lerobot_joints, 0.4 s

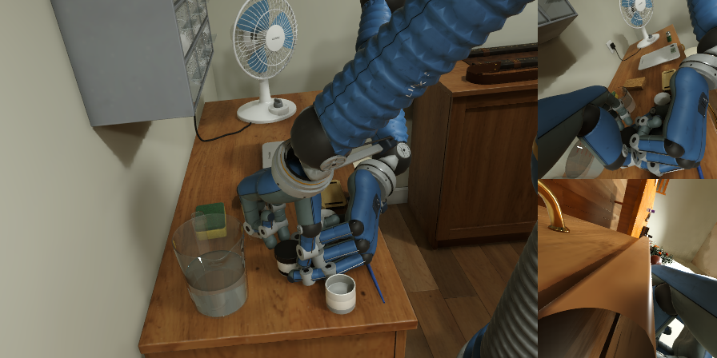R joints 83 14 50 94 139 -44 56, 745 120 16, 95 17 -28, -18 98 0, 23, tips 26 41 197, 27 110 199, 11 71 102, -19 68 91. L joints 115 17 26 85 12 -16 -78, 753 122 57, 0 0 -100, -53 85 0, 59, tips 26 -32 198, 42 -116 199, 11 -117 199, -19 -66 98. Torso joints 330. Camera 759 775 578, 2 -87 -50, -99 3 -10
{"right_j1.pos": 82.8, "right_j2.pos": 14.3, "right_j3.pos": 50.4, "right_j4.pos": 93.6, "right_j5.pos": 138.9, "right_j6.pos": -43.6, "right_j7.pos": 56.2, "right_grip.pos": 15, "right_thumb_x.pos": 26.4, "right_thumb_y.pos": 41.5, "right_thumb_z.pos": 197.4, "right_index_x.pos": 27.4, "right_index_y.pos": 110.1, "right_index_z.pos": 199.4, "right_middle_x.pos": 11.3, "right_middle_y.pos": 71.4, "right_middle_z.pos": 102.2, "right_ring_x.pos": -18.7, "right_ring_y.pos": 68.4, "right_ring_z.pos": 90.9, "left_j1.pos": 114.6, "left_j2.pos": 16.8, "left_j3.pos": 25.7, "left_j4.pos": 84.7, "left_j5.pos": 12.3, "left_j6.pos": -16.0, "left_j7.pos": -77.9, "left_grip.pos": 38, "left_thumb_x.pos": 25.7, "left_thumb_y.pos": -31.6, "left_thumb_z.pos": 198.1, "left_index_x.pos": 42.1, "left_index_y.pos": -116.4, "left_index_z.pos": 199.5, "left_middle_x.pos": 11.0, "left_middle_y.pos": -116.8, "left_middle_z.pos": 199.5, "left_ring_x.pos": -19.0, "left_ring_y.pos": -65.8, "left_ring_z.pos": 98.0, "t1.pos": 330.0}

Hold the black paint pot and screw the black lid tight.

{"right_j1.pos": 82.8, "right_j2.pos": 14.3, "right_j3.pos": 50.4, "right_j4.pos": 93.6, "right_j5.pos": 138.9, "right_j6.pos": -43.6, "right_j7.pos": 56.2, "right_grip.pos": 5, "right_thumb_x.pos": 28.1, "right_thumb_y.pos": 61.9, "right_thumb_z.pos": 192.2, "right_index_x.pos": 30.6, "right_index_y.pos": 89.5, "right_index_z.pos": 194.7, "right_middle_x.pos": 11.3, "right_middle_y.pos": 71.8, "right_middle_z.pos": 102.7, "right_ring_x.pos": -18.7, "right_ring_y.pos": 68.2, "right_ring_z.pos": 90.8, "left_j1.pos": 114.4, "left_j2.pos": 16.9, "left_j3.pos": 25.8, "left_j4.pos": 84.6, "left_j5.pos": 12.2, "left_j6.pos": -16.0, "left_j7.pos": -78.0, "left_grip.pos": 22, "left_thumb_x.pos": 26.7, "left_thumb_y.pos": -44.6, "left_thumb_z.pos": 198.1, "left_index_x.pos": 42.1, "left_index_y.pos": -104.4, "left_index_z.pos": 199.5, "left_middle_x.pos": 11.0, "left_middle_y.pos": -103.5, "left_middle_z.pos": 199.5, "left_ring_x.pos": -18.0, "left_ring_y.pos": -64.8, "left_ring_z.pos": 106.3, "t1.pos": 330.0}
